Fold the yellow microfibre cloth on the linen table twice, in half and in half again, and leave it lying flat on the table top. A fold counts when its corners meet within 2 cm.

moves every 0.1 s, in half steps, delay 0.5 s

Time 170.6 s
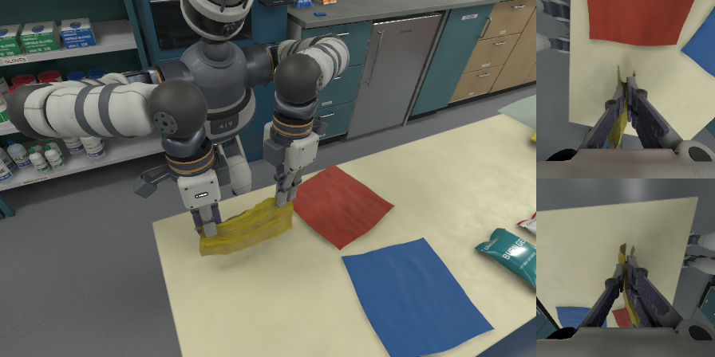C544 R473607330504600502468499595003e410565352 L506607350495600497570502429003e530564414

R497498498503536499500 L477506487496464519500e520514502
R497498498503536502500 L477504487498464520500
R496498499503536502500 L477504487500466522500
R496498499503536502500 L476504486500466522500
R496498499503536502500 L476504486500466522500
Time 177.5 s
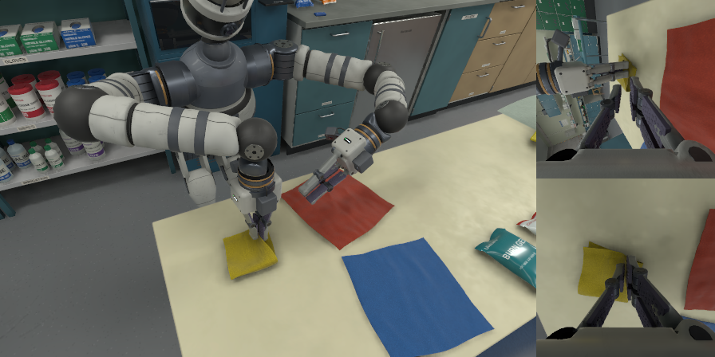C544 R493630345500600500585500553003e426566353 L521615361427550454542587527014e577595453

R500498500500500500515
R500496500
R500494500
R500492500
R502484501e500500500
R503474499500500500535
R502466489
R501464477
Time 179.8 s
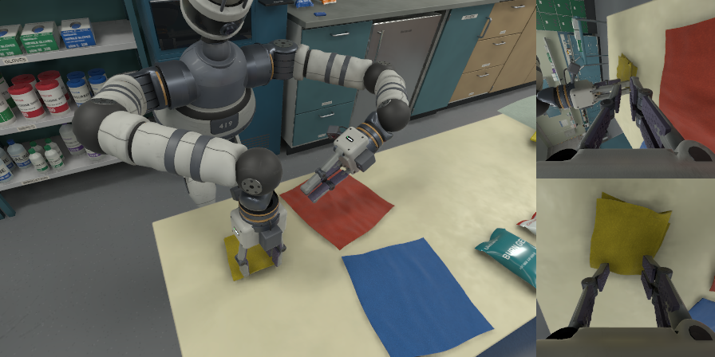C544 R495632329500600500585500553053e432572352 L522614361426550454542587527014e577595453

R494490501511500484500 L500500500
R495490504510500485500
R494494508507500490500
R491496513
R491498513
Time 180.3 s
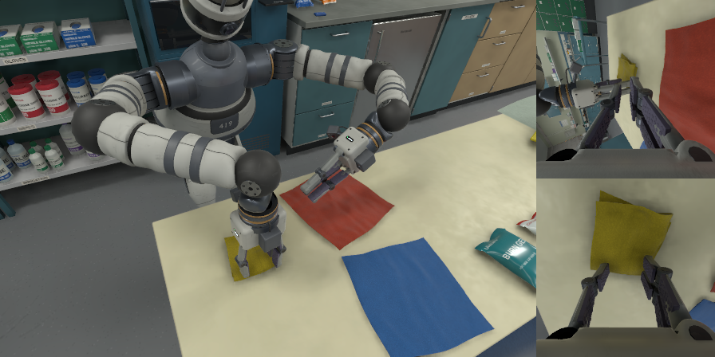C544 R495633329502600501585498553053e431572352 L522614361426550454542587527014e577595453

R492498512
R495498507
R498498503
R499500502500500500500
hold
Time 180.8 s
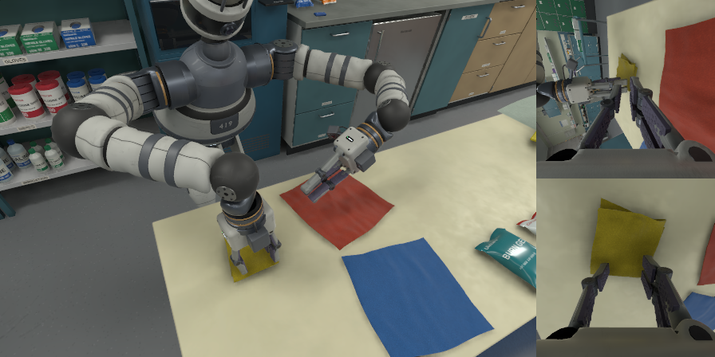C544 R493631330512599507584486552053e423573350 L522614361426550454542587527014e577595453

hold
R498482506499500502500
R494462513498500503500
R486442527495500507500e493468510
R478434538495500511500e491462513
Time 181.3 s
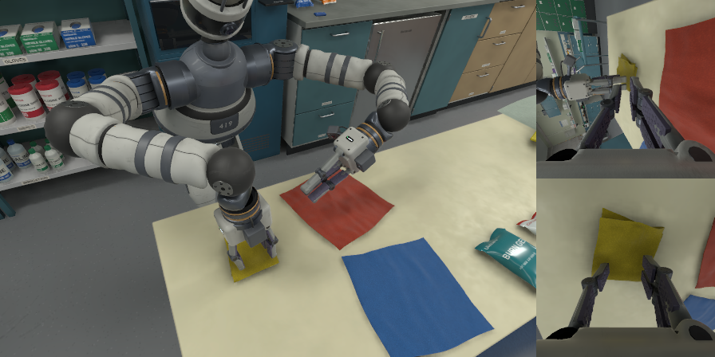C544 R492630332512599507584486552053e422572350 L522614361426550454542587527014e577595453

R477438545493500514500e491460516
R477448540493500514500e497464515
R484466530495500511500
R489478519497500508500
R495490511
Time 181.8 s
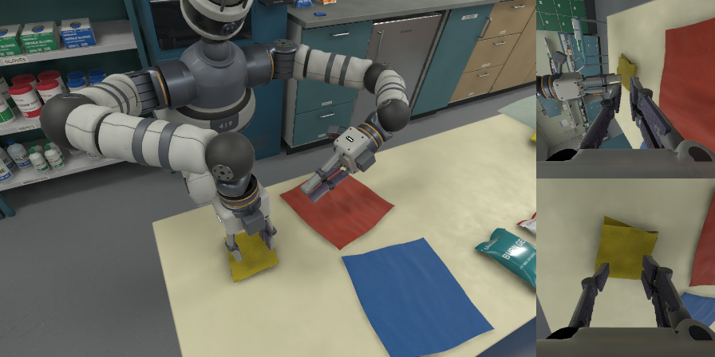C544 R491624334510599506584489553053e421568351 L522614361426550454542587527014e577595453

hold
hold
hold
R497498501500500500510 L501494503500500500517
R494494501500500500534 L503486507500500500540
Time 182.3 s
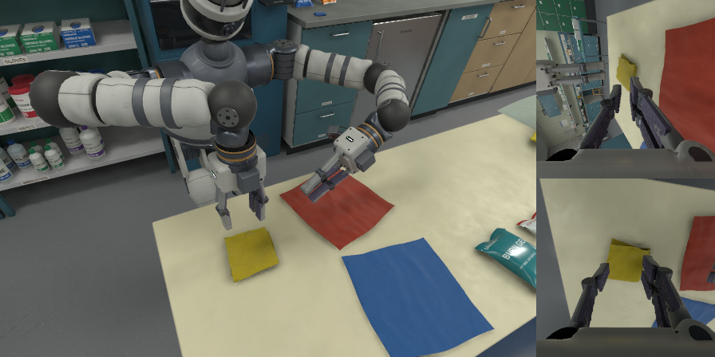C544 R486613343501600500585499553053e419561354 L522614361426550454542587527014e577595453

R492488502 L504476512500500500540
R491484503500500500540 L503470517500500500540
R489482502500500500535 L505466518500500500540e504492512
R489484502500500500526 L503468517500500500540
R492486502 L504474512500500500540
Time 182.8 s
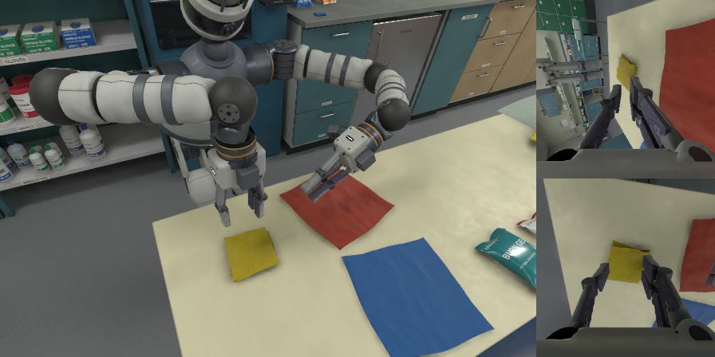C544 R486612343500600500585500553053e419560354 L522614362426550454542587527014e577594453

R493492503 L502482511500500500540
L501488506500500500540
R497498501 L499494502500500500540
L500498500500502500529
hold
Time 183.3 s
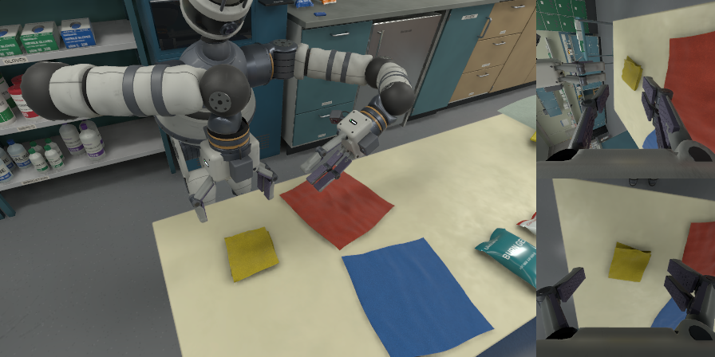C544 R483608344500600500585500553120e417558355 L523606366427550454543586527054e578592456

hold
hold
hold
hold
hold
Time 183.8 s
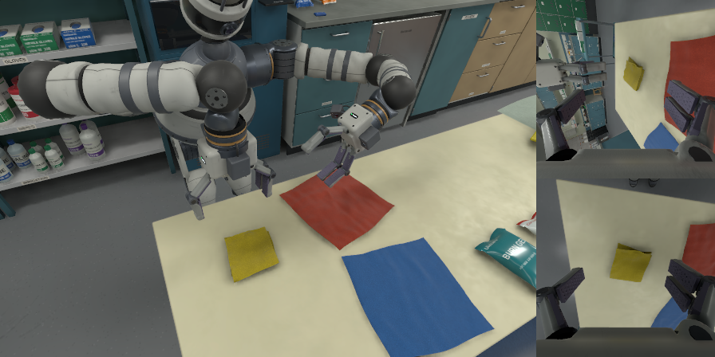C544 R482607344500600500585500553120e416558355 L523604367427550454543586527120e578591457

hold
hold
hold
hold
hold
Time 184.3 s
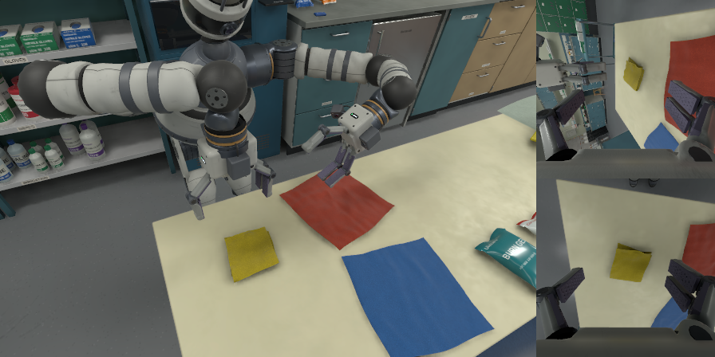C544 R482607344500600500585500553120e416558355 L523604367426550455543586526120e578591457

hold
hold
hold
hold
hold
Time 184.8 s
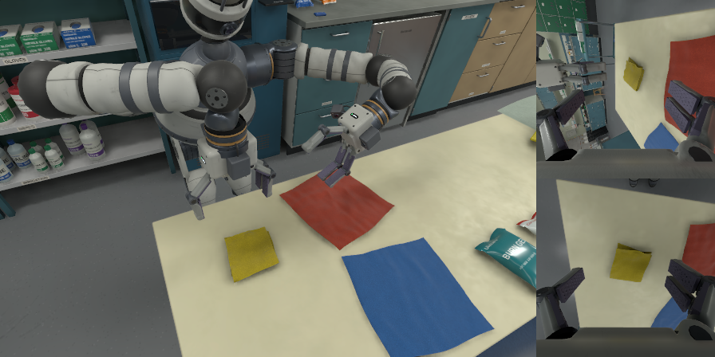C544 R482607344500600500585500553120e416558355 L523604367426550455543586526120e578591457

done
